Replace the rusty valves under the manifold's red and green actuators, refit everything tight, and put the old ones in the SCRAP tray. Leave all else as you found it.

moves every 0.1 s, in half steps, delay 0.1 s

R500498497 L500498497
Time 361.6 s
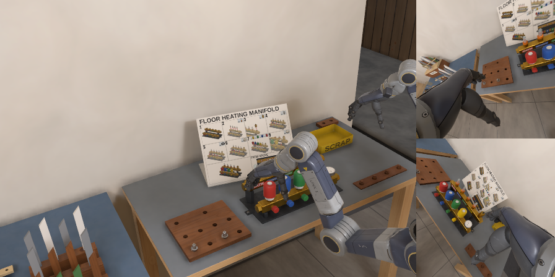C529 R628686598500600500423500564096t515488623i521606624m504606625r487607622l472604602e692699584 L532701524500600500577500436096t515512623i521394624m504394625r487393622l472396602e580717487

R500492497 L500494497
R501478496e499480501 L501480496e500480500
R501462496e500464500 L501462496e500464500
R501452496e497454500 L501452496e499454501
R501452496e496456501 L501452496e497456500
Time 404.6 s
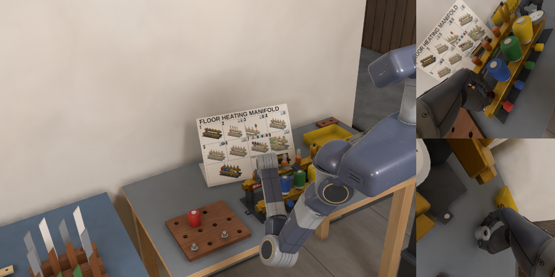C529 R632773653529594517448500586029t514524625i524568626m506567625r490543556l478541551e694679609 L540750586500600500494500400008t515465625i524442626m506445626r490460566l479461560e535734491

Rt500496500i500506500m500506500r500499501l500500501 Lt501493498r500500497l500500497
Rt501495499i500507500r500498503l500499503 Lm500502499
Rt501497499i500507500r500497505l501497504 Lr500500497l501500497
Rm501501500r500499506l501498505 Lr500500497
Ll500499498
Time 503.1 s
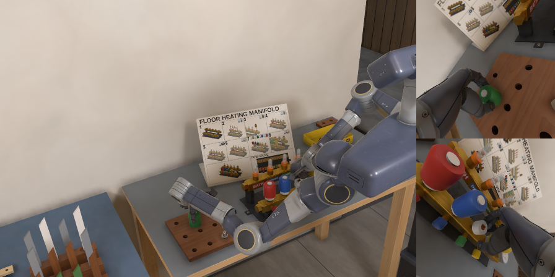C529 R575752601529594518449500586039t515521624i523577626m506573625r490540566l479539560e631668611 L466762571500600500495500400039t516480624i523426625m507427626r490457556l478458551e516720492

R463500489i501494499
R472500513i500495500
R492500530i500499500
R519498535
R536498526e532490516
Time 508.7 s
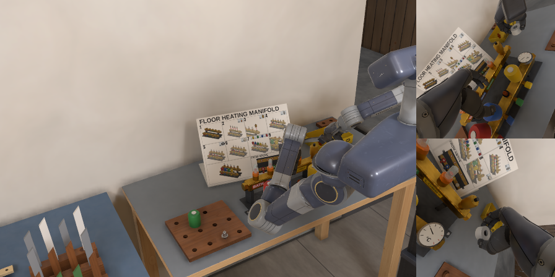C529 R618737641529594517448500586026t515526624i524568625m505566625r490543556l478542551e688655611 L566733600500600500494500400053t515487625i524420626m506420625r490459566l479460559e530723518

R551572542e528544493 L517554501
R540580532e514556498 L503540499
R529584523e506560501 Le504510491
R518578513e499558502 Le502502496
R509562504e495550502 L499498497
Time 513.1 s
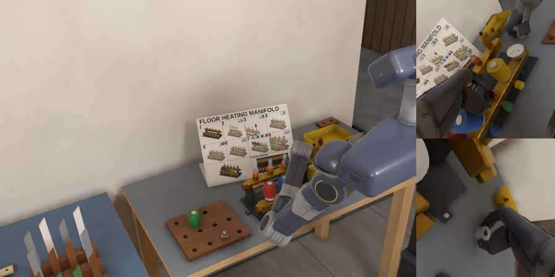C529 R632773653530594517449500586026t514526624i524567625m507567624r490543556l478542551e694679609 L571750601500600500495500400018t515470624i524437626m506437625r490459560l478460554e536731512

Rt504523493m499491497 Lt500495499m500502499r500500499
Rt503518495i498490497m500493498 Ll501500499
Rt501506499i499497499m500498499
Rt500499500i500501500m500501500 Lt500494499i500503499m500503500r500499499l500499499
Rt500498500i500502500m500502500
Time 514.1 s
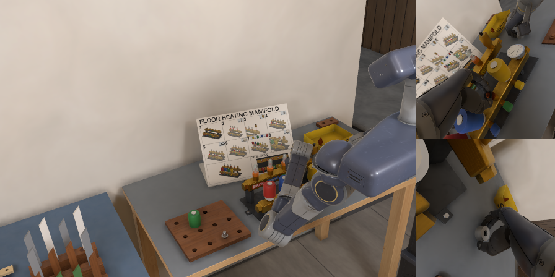C529 R632773653530594517449500586039t515520624i524573625m506573625r490542558l478541553e694679609 L571750601500600500495500400017t515469624i523438625m506437625r490458558l478459553e536731512

Rr500500504l500499503
R499494497r500500504l500500503 L500498496
R499474497499498502500l500500502e501476503 L500490496
R499448497499496502500r500500502e508452502 L499480497
R495422493498494504500r500500502e514436498 L499468497
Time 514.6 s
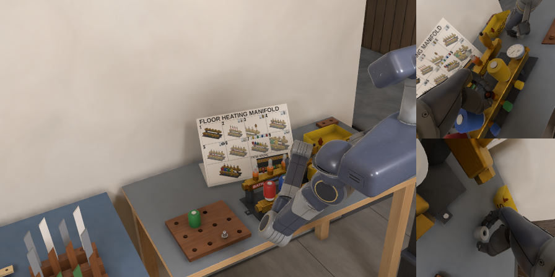C529 R632771653529594517448500586040t515519624i524574625m506574625r490541564l478540558e695677609 L571749601500600500495500400017t515469624i523438625m506437625r490458557l478459553e536731512

R485408484495490506500l501500501e518424491 L499458497
R473404474492486507500r500499501e511418490 L498450495
R461410461492486507500l500499501e497424492 L493446492t502493499
R447420453492486507500e494444495 L487450489
R438432444492486507500e496480498 L482460487
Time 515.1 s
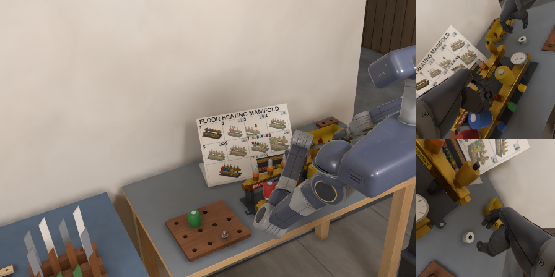C529 R625746647521596515439501579040t515519624i524574625m506574625r490540566l479539559e697655606 L570736600500600500495500400017t515469624i523438625m506437625r490458557l478459553e532725518

R432446439492486507500 L475472483
R427456434492486507500e482514514 L472484480
R424466432491486509500e473526518 L466492475
R422474432491486509500 L459498469e486506464
R422480432492486507500 L452500466t500494498
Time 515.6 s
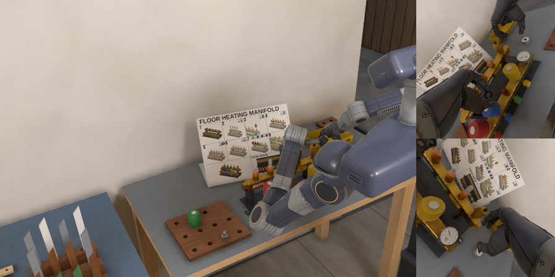C529 R607734632513599511430502571040t515519624i524574625m506574625r490540566l478539560e694657609 L563731596500600500495500400017t516469625i523438626m506437625r490458557l478459553e530725515

R421484429492486507500 L447500462
R421490429492486507500e438518523 L444500460
R421494429492486507500e428514521 L443498462
R424502432494486508500e430518517 L444498460
R428512437494488508500e431528514 L444500460
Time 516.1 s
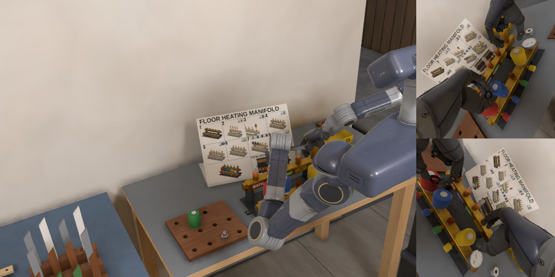C529 R585730613505600504421501561040t515519624i524574625m506574625r490540566l478539560e678660615 L549731587500600500495500400017t516469624i523438626m506437625r490458557l478459553e528728503

R445534449494490508500e443538508 L446500461
R464552465495492506500 L445498463
R484558483 L446500461
R496552494 L446500461
R501530498 L446500461
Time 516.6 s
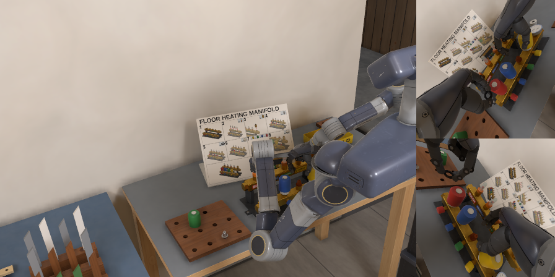C529 R571741602500600500416500554040t515519624i524574625m506574625r490540566l478539560e665670617 L533731577500600500495500400017t516469624i523438626m506437625r490458557l478459553e528730492

L445502463
R503500499 L446504461e497498470
L446506461
L445510463
L447512463
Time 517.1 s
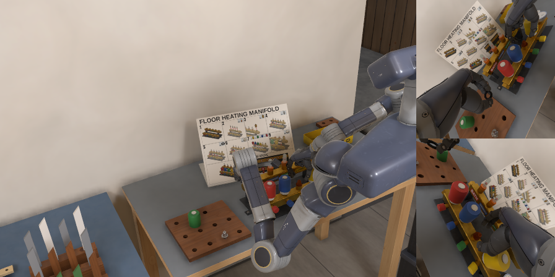C529 R571745601500600500416500554040t515519624i524574625m506574625r490540566l478539560e664674617 L516733565500600500495500400017t516469624i523438626m506437625r490458557l478459553e529731483

L447516462
L449520462
L450526465
L454532467
L458540471
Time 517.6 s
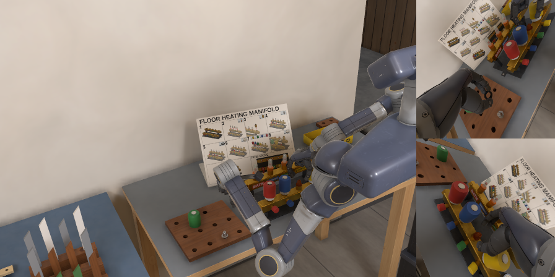C529 R571745601500600500416500554040t515519624i524574625m506574625r490540566l478539560e665674617 L502739556500600500495500400017t516469624i523438626m506437625r490458557l478459553e532732477

L464546474
L474550481e515506487
L483552485500502500500
L491546491
L497540496
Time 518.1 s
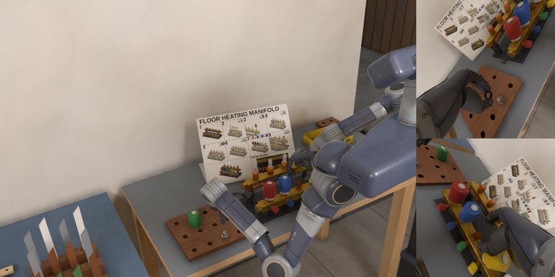C529 R571745601500600500416500554040t515519624i524574625m506574625r490540566l478539560e664674617 L494751551500600500495500400017t516469624i523438626m506437625r490458557l478459553e536734475

L499530497
L501520498t499494498i500503499m500503498
L503510499
hold
hold
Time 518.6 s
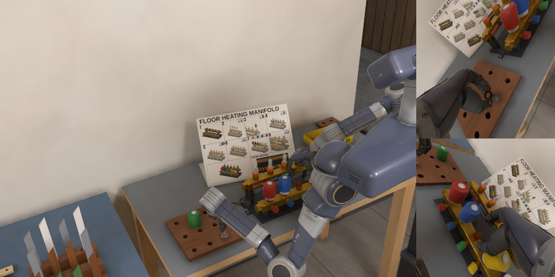C529 R571745601500600500416500554040t515519624i524574625m506574625r490540566l478539560e664674617 L493759550500600500494500400017t515469624i524438625m506437625r490458557l478459553e539736475

Lt501496500i500502500m500502500
Lr500500501
Lt501496499l501501501
L503498499i499502499r500500502
R503500499 L504498500
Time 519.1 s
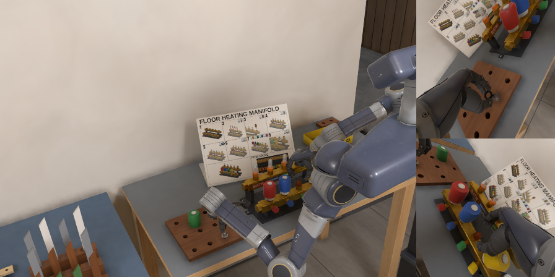C529 R571745601500600500416500554040t515519624i524574625m506574625r490540566l478539560e664674617 L493759550500600500494500400018t515470624i524438626m506437625r490458558l479459553e539736475

hold
hold
hold
R504518502t500505500i500495500m500496500 L505510498
R504538502e496520498 L510520498
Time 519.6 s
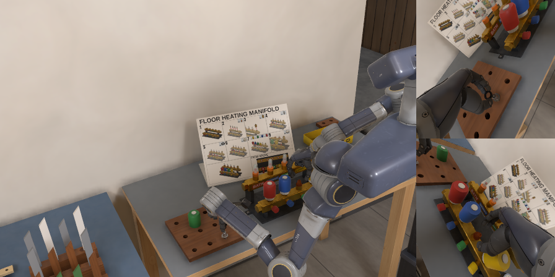C529 R571745601500600500416500554040t515519624i524574625m506574625r490540566l478539560e665674617 L494759550500600500494500400018t515470624i524438625m506437625r490458560l479460554e539736475

R504542500t500505500i500495500m500496500 L507524499
R503534499i500499500m500499500 L503520499
R503520499t501510498i499496499m500496499r500500498l501501498 L503516499
Rt500503499i499498500m500499500r500500499l501500500 L503512499
Rt501509498i499495499m500495499r500501498l500500498 L501512498
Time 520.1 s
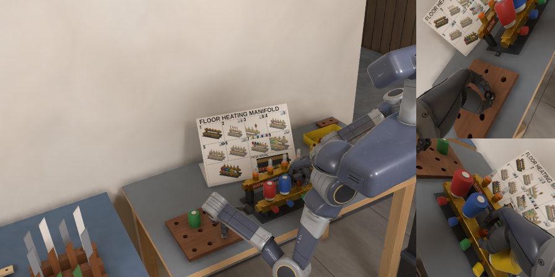C529 R572754602500600500416500554024t515529624i523567625m506568624r490540565l479539559e664679617 L495765550500600500494500400018t515470624i524438625m506437625r490458560l479460554e543738476

R501500498t500496501i500502501m500501501r500500501l500500501 L501514498
Rm500501501l500500501 L501514498
Rt500494501 L501512498
Rt500497500
Rt500499500 L503500499
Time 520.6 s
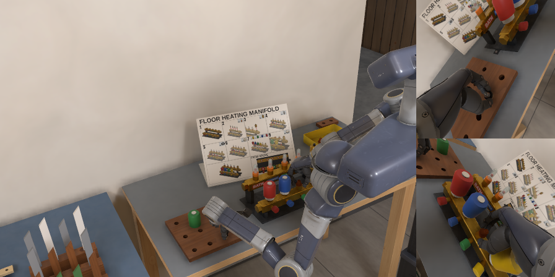C529 R572754602500600500416500554028t515525624i523568626m506568625r490540566l479539559e664680617 L494768550500600500494500400018t515470624i524438625m506437625r490458560l479460554e545738476

hold
hold
Rt500504500i500495500m500496500 Lt501497499
Rt500505500i500494500m500495500 Lt500499500i500501500m500501500
Ri500493500m500495500 Lt500501500i500499500m500499500
Rt500504500i500498499m500495500 Lt500502500i500498500m500497500
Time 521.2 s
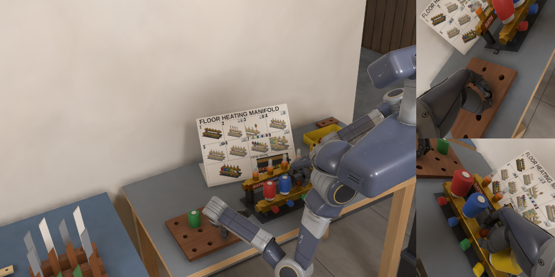C529 R572754602500600500416500554021t515528624i523564626m506564625r490540566l479539560e664680617 L495768550500600500494500400019t515471624i524438625m506437625r490458560l479460554e545738476

Rt500499500i500499499m500494500 Lt500503500i500496500m500496500
Rt500504499i500495499m500498499 Lt500503500i500496500m500496500
Rt500508498i499493499m500497498r500500497l500500498 Li500496500r500500502l500500502
Rt501511497i499493498m500497497l501500497 Lr500502503l500502503
R504496497t501508498i499494498r500500497 L503496499r500501504
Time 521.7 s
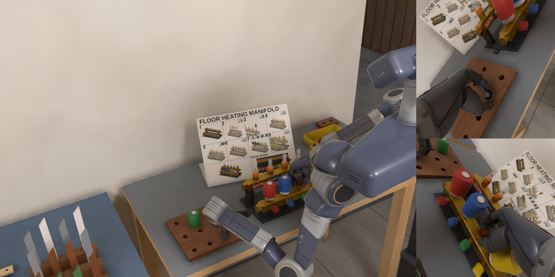C529 R571754602500600500416500554018t515529624i524563626m506562625r490540564l479539558e664680617 L494768550500600500494500400027t515474624i524433625m506432625r490458561l479460555e545738476

R504486497r500500497l501501497 L503478499r500502503l500501503
R503472499r500500497 L501460498501498503500r500500502
R502446501r500500497l500500498e498458504 L502454496r500500502
R504422502m500497499r500500497l500500498 L504458497l501500501
R507406508503504499500 L503474499
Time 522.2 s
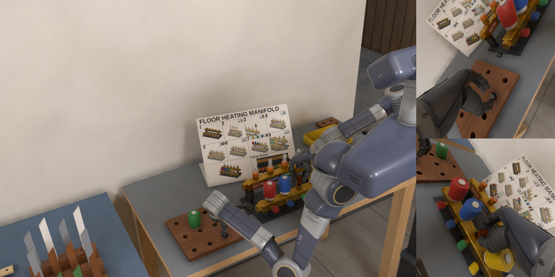C529 R572746602500600500416500555018t515530624i524563626m507562624r490540560l479540554e665675617 L495761550499600500495500400028t515474624i524432625m506432625r490460565l478461558e543738476

R511400519503506499500r500501498l500501498e517434497 L503490499r500500501l500499501
R521408539504510502500t502509498l500501498e532440493
R532424558504512502500t502510497i499493498r499501499e547452489
R543454576504512500500t501508498i499494498r499501499l500501499e557472487
R548476589506512501500e558486486
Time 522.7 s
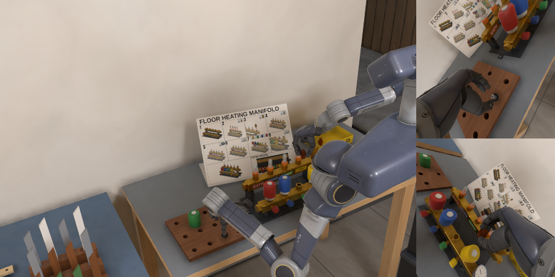C529 R577723612499600503421497561017t515530624i524563626m507562625r490541557l478541552e673659616 L495759550499600500495500400028t515474624i524432625m506432625r490460566l478461559e542737476

R550492595505514503500r500501499e558498486
R552500596505514503500r500501499e549504486
R553502594504514502500e544504486 L501498498
R553502594505512503500t502510497i498493498r500501499e537508487
R551504593506512501500t502511497i498492498m499496499e529510490
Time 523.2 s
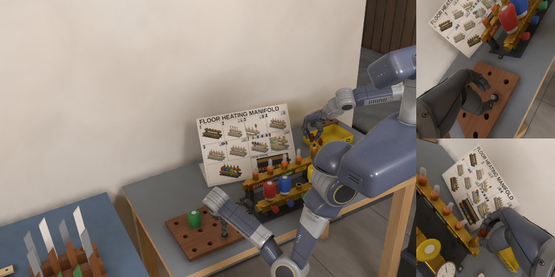C529 R591721639498600508429494570017t515530624i524562625m507562625r490542556l478542551e687658612 L495758550499600500495500400028t515474624i524432625m506432625r490460566l478461560e541737476

R550506595506514501500t502512497e521512492
R551508593505514503500e519516493
R551510593505514503500e512520497
R551514593506514501500e507520499
R551516593506512501500e502520501
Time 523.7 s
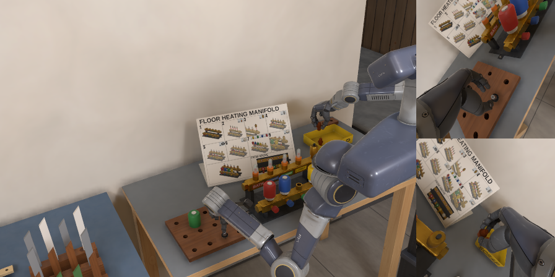C529 R605724665499599513439489578017t516530624i524563626m506561625r490543556l478542551e694661609 L495758550499600500495500400028t515474624i524432625m506432625r490460566l478461560e542737476

R549520592506512501500e499524502
R548522589508514502500e490526506
R547530587505514503500e485532508
R547538587505514503500e477540511
R544546583508514502500e473540509
